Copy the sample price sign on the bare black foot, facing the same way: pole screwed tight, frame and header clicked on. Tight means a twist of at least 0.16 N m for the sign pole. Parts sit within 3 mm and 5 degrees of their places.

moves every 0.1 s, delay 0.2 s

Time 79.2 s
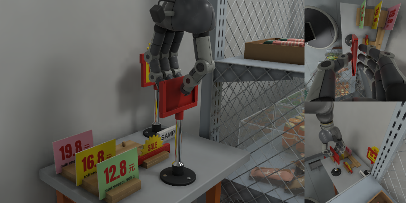C516 R509537413492599507427489567018t500478676i530520678m500520678r470519678e586467340

R500495500
R500484500
R498475499
R495472499
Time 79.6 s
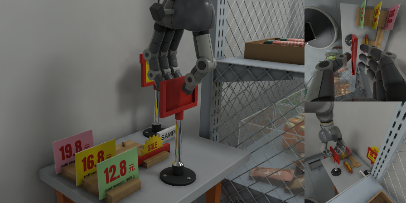C516 R509533413492599507427489567021t500476676i530521678m500521678r470521678e586467340

R486480499
R472494497
R460507496
R454517495
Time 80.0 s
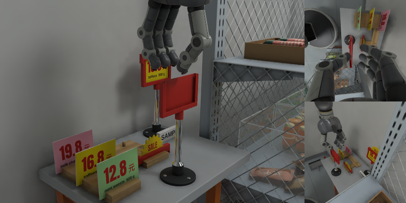C516 R500526412492599507427489567021t500476676i530521678m500521678r470521678e582467342

R453524495
R454528495500501500500
R457532495
R461536496
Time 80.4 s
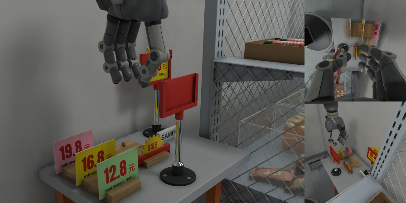C516 R482535410493600507427490568021t500476676i530521678m500521678r470521678e568470349

R468540497
R476544497
R485539498500501501500
R493529499
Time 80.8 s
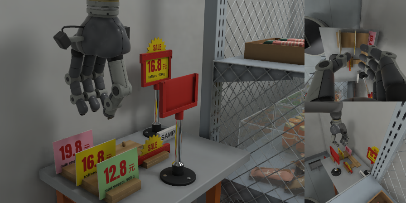C516 R466555409493600507428491568021t500476676i530521678m500521678r470521678e556474353

R498518500
hold
hold
hold
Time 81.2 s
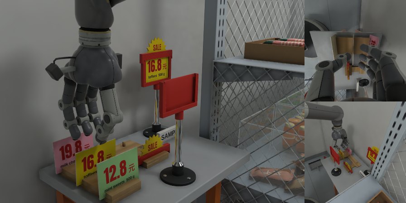C516 R465561409493600507428490569021t500476676i530521678m500521678r470521678e554475354

R500500500
R500501500
R500509500
R500516500
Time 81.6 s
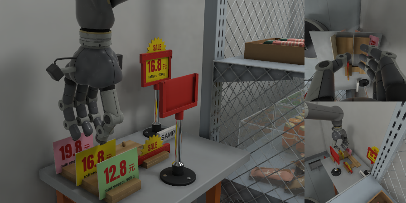C516 R465561409493599507428490569021t500476676i530521678m500521678r470521678e554475354

R500517500
R501514500
hold
R500502500
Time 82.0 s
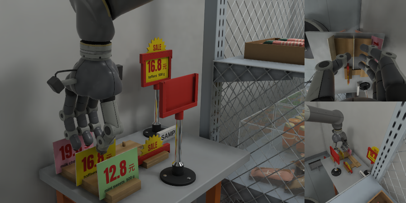C516 R465568409493599507428490569021t500476676i530521678m500521678r470521678e553476355

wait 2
Rt500505500i500496500m500496500r500496500
hold
Ri500496500r500496500
Rt500505500i500495500m500496500r500496500
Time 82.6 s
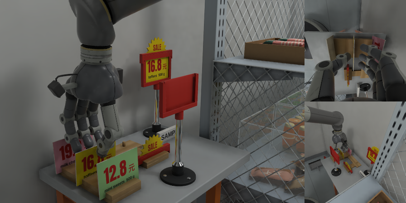C516 R465568409493599507428490569016t500479676i530519678m500519678r470519678e553476355

Rt500505500m500496500r500496500
Rt500505500i500496500m500496500r500496500
Rt500505500i500495500m500496500r500496500
Rt500505500m500496500r500496500
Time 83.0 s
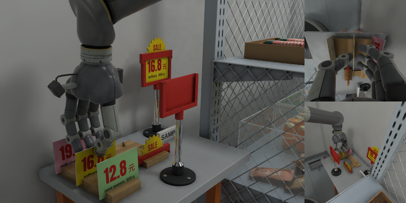C516 R465568409493599507428490569008t500483676i530515678m500515678r470515678e553476355

Rt500505500i500495500m500496500r500496500
Rt500505500i500495500m500496500r500496500
R500495500t500499500m500496500r500495500
R500487500t500504498i500498499m500499499r500498499
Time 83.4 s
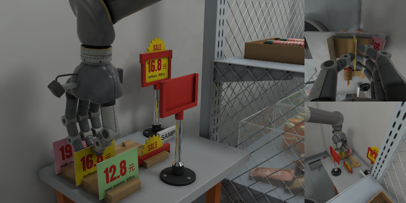C516 R465568409493599507428490569000t500488676i530511678m500511678r470511678e553476355

R501476500t500513494i500495497m500495497r500495497
R502465500t500521490i500492496m500492496r500492496
R506457501t500522489i500490495m500491496r500490496
R512452502i500489495m500490496
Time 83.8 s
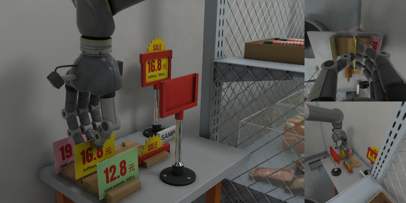C516 R466558409492599507428490569000t500489676i530509678m500510677r470510678e555475354

R519451502500500500500r500489495
R525452503
R532456504
R537461504
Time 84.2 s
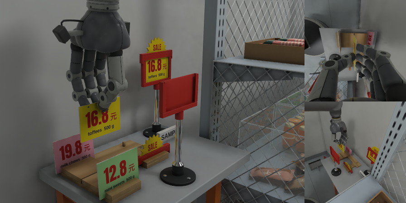C516 R473537409492599508428489569000t500490675i530509678m500510677r470510678e562472351

R541464504
R544468504
R545471505
R545473505500500499500
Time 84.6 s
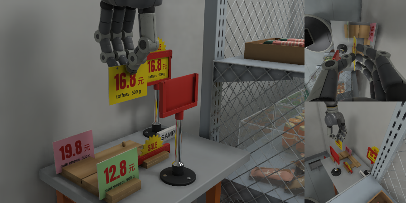C516 R489522410491599508428488568000t500490675i530509678m500510677r470510677e574468346

R538479503
R528488503
R516496502
R507500501
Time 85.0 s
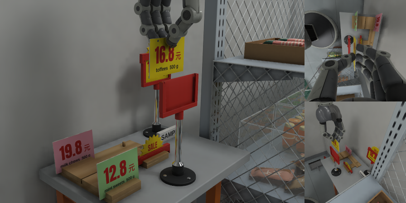C516 R508511412491599508428488568000t500490675i530509678m500510677r470510677e584467341

hold
hold
hold
R500504500
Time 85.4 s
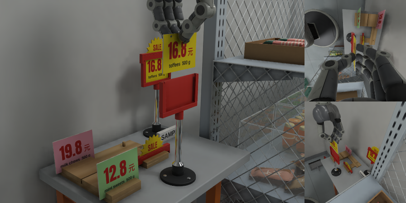C516 R509511412492599508428489568000t500490675i530509678m500510677r470510677e584467341

R500508500499500499500
R500508501
R500505501
R501504500
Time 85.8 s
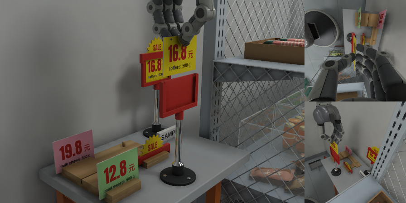C516 R509513412493600507428490569000t500490675i530509678m500510677r470510677e584467341

R500504500
R500505500
R500505500
hold
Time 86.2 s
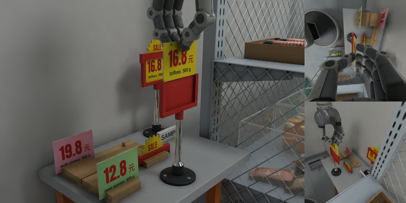C516 R509516412493600507428490569000t500490675i530509678m500510677r470510677e584467341

hold
hold
R500507500
R500515500
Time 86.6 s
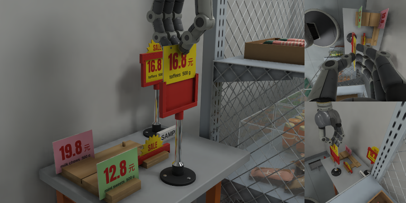C516 R509517412493600507428490569000t500490675i530509678m500510677r470510677e584467341

R500519500
R500519499
R500518500
R500516500
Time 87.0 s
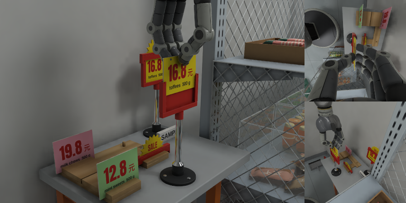C516 R509525412493600507428490569000t500490675i530509678m500510677r470510677e585467340

R500512500
R501508500
R500505500
R500501500
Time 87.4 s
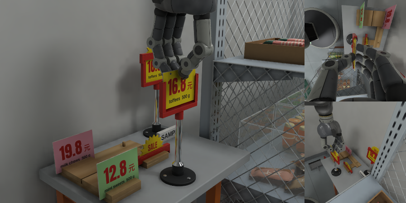C516 R509530412493600507428490569000t500490675i530509678m500510677r470510677e586467340

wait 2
Rt500515493i500492497m500493497r500492497
Rt500505498i500497499m500497499r500497499
Rt500499500i500501500m500501500r500501500
Rt500498500i500502500m500502500r500502500
Rt500497500i500503500m500503500r500503500
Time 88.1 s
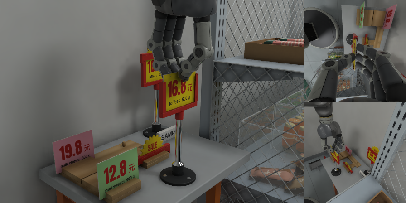C516 R509530412493600507428490569000t500488676i530511678m500511678r470511678e586467340

Rt500496500i500504500m500504500r500504500
Rt500488500i500510500m500511500r500510500
Rm500509500r500508500
Rt500492500r500506500
hold
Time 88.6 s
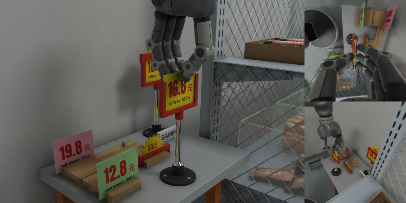C516 R509530412493600507428490569016t500480676i530518678m500519677r470519678e586467340

R500499500
R500491500r500501500
R499483501
R496482505
